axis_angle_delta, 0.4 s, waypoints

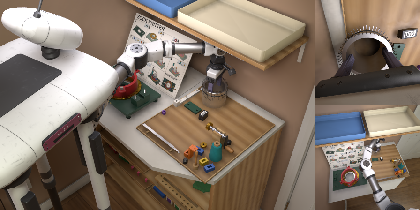R 851 -244 86, -1 0 -100, -100 0 1, 76. Base. Camera -428 -785 1179, 62 42 -66, 55 -84 -2

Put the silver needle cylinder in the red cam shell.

position: -2.8 0.6 3.0; rotation: 0.61 -0.74 -0.29 0.5; gripper: 8.0
base: 0.0 0.0 0.0
